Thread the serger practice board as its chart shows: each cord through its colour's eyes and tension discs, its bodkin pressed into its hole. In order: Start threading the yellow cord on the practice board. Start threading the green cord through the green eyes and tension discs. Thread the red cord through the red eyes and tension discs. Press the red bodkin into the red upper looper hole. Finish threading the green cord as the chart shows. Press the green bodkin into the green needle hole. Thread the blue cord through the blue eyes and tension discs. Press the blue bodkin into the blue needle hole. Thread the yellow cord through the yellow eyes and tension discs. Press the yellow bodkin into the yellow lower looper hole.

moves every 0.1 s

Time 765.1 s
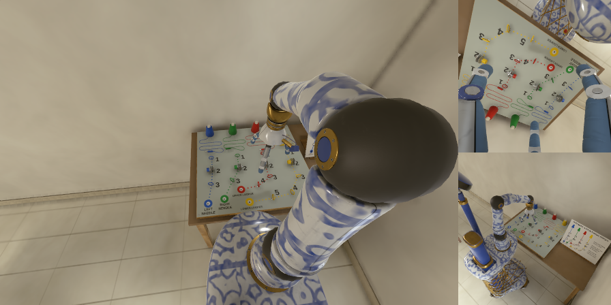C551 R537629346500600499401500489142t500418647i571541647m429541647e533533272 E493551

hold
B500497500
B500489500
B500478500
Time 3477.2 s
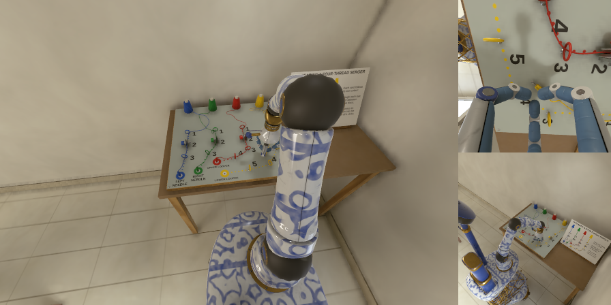C551 R542653368498600496540505591013t500486632i513507632m487507633e532544305 E494551

R499501500500518499500
R499501500500518499500
R499501499501518499500
R500501498501517499500
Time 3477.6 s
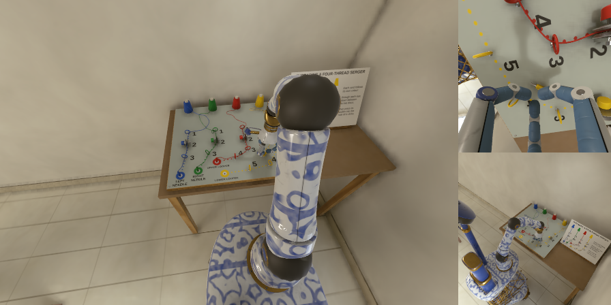C551 R542654368498600497564503577013t500486632i513507632m487507633e531544305 E494551

R500500499500510500500
R500499500500503500500
hold
R500500500500500500500
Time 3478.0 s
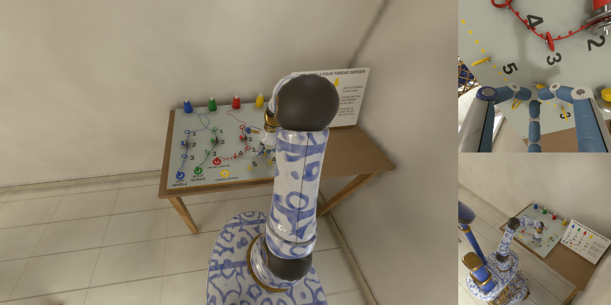C551 R542654368498600498571503571013t500486632i513507632m487507633e530543305 E494551

R500500501500501500500
R500500500500508500500
R499501499500515499500
R499501499500518499500
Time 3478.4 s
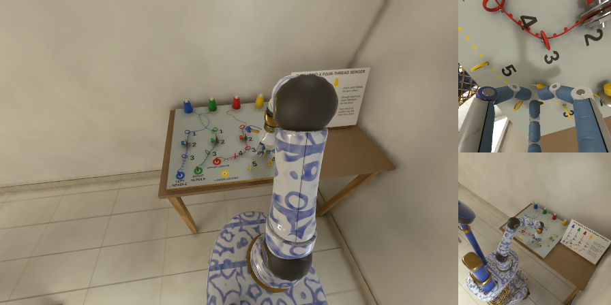C551 R541654368499600498579502562013t500486632i513507632m487507633e529544305 E494551

R500501499501518499500
R500501499501518499500
R499500499501518499500
R499501499500518500500
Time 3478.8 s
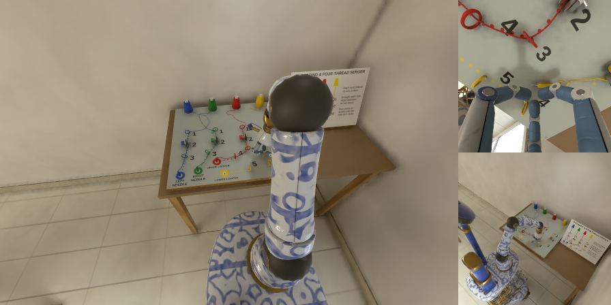C551 R541654368500600499593500538013t500486632i513507632m487507633e527543304 E494551

R499501499500518500500
R500501499501518499500
R499501499501518499500
R499500500501518500500
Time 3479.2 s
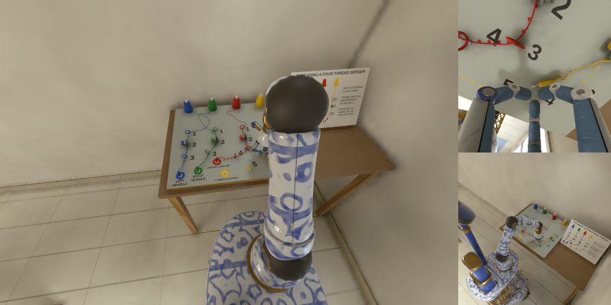C551 R541655367500600500599500511013t500486632i513507632m487507633e525543304 E494551

R499501500501518500500
R500501499501518499500
R500501498501518499500
R500501499501518500500
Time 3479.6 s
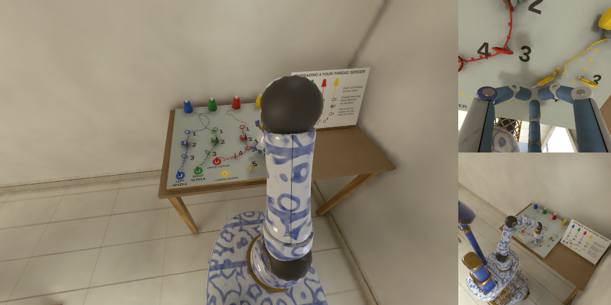C551 R541655367501600501599499483013t500486632i513507632m487507633e523543304 E494551

R499500499501518500500
R499501499501518500500
R499501499501518500500
R500501499501518500500
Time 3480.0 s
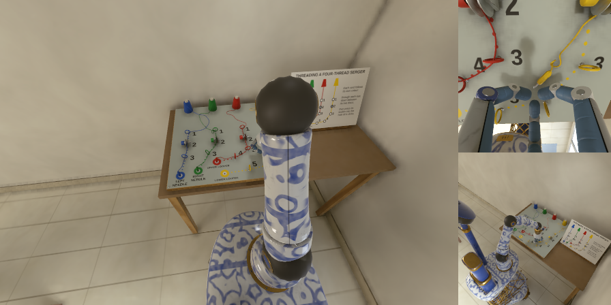C551 R540656367502600503590499456013t500486632i513507632m487507633e521543303 E494551

R499501499501518500500
R499501499501518500500
R500500500501518500500
R500500500501518500500
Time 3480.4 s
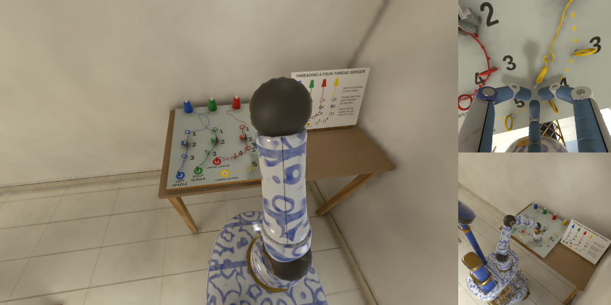C551 R540656366503600503574500433013t500486632i513507632m487507633e519544303 E494551

R499501499501518500500
R499501499502518500500
R499501499502518500500
R499501499501518501500
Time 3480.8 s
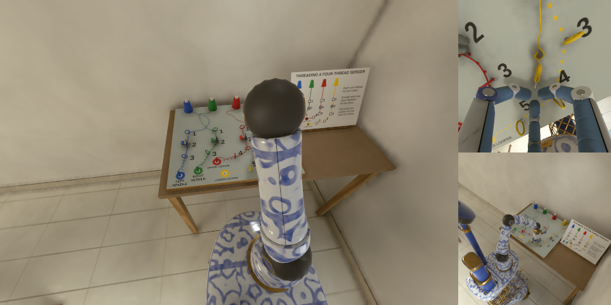C551 R540657366504600505553502415013t500486632i513507632m487507633e517544302 E494551

R500501499501517501500
R500501500501511500500
R500500500
hold
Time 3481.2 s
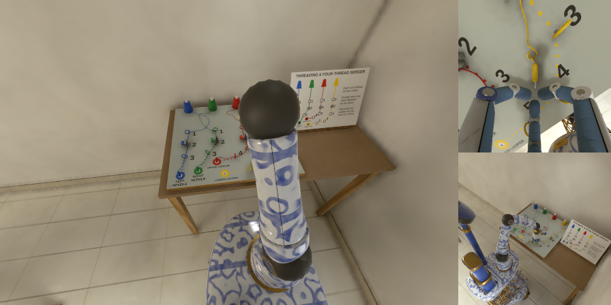C551 R540657366504600506538504408013t500486632i513507632m487507633e515544302 E494551

hold
hold
R500504500
R500508499500499500500
R501510499
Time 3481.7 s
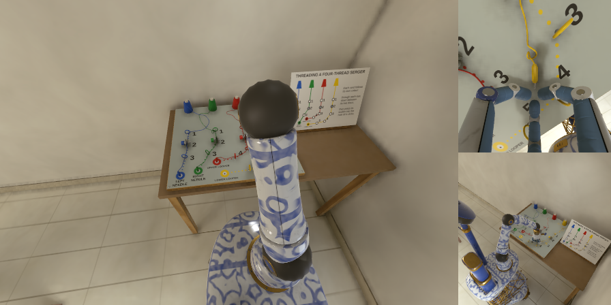C551 R540659366504600505539503408013t500486632i513507632m487507633e515545303 E494551

R501511499
R500510500
R500508500
R500506500
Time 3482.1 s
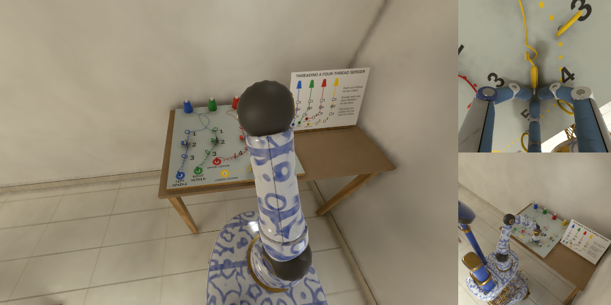C551 R540663366504600505539503408013t500486632i513507632m487507633e515546306 E494551

R500504500
R500502500
hold
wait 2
R501500501500499500500
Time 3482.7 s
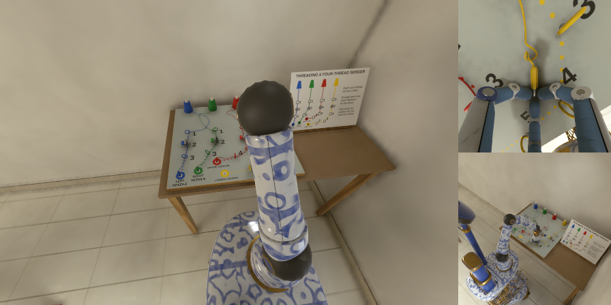C551 R540664366504600505539503408013t500486632i513507632m488507632e515547307 E494551

hold
hold
Rm499501501
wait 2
R500500501
hold
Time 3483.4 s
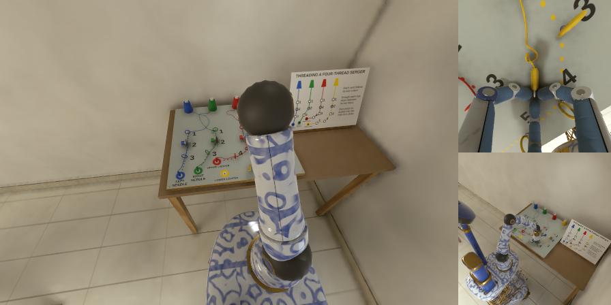C551 R540664366504600505540503408013t500486632i513507632m487508633e515547307 E494551

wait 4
R500499500
hold
R500500500
hold
Rm500499499
hold
hold
Rt500505500i496498500m504498500
hold
Ri496498500m504498500
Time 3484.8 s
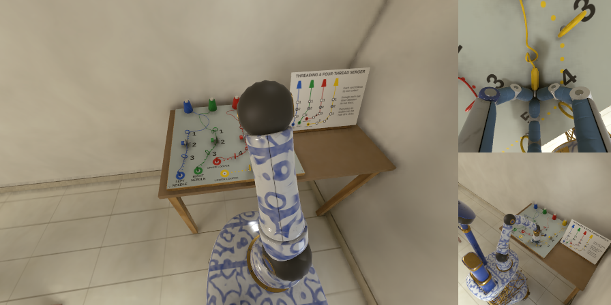C551 R540664366504600506540503408007t500489632i511506633m489506633e515547307 E494551

Rt500504500i496498500m504498500
Rt500504500i496498500m504498500
Rt500504500i496498500m504498500
Rt500500499i499499499m501500499
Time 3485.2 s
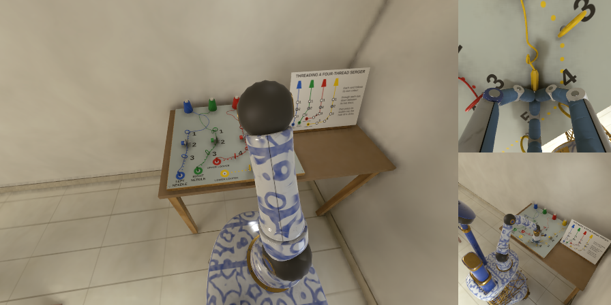C551 R540664366504600506540503408000t500492633i507505633m493504633e515547307 E494551

Rt500502498i497498497m503498497
hold
Rt500503498i496498497
Rm503498498
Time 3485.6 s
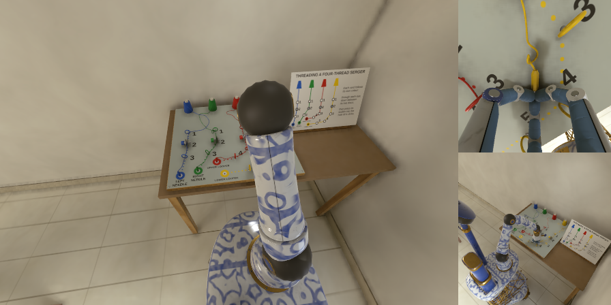C551 R540664366504600506540503408000t500492633i507504633m493504632e515547307 E494551

hold
hold
hold
R500497500
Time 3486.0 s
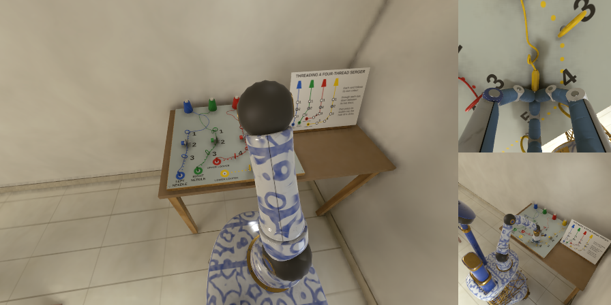C551 R540664366504600506540503408000t500492632i507504633m493504632e515547307 E494551

R500495500
R500494500
R500495500
R500495500
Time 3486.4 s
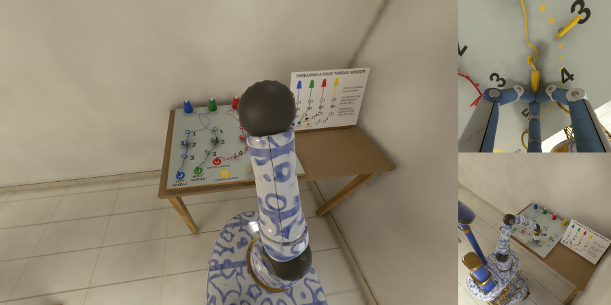C551 R540661366504600506540504408000t500492632i507504633m493504632e515546305 E494551

R500495500
hold
R500499500
hold
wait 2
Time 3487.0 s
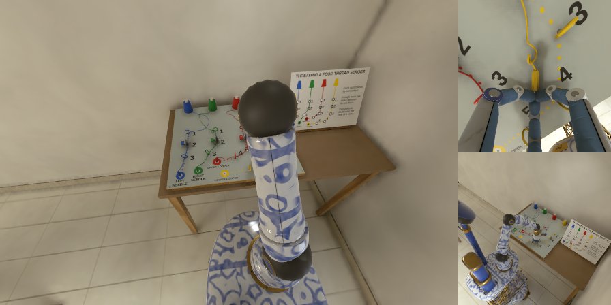C551 R540660366504600506540503408000t500492632i507504633m493504632e515545305 E494551

R501495501499497501500i497497498
R503491501498494501500
R504489501497491501500
R504488501497489502500
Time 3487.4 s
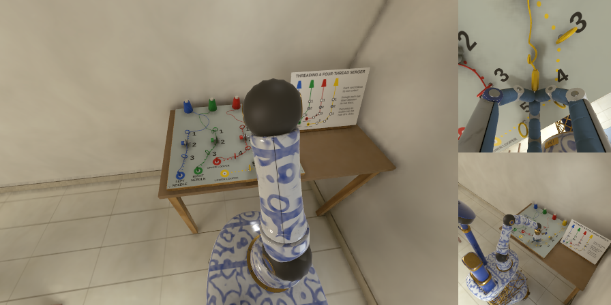C551 R541656367502600503549501413000t500492633i507504633m493504632e517545304 E494551

R505488501497486502500
R506491500497484501500
R506493500498483500500
R506495499498482500500
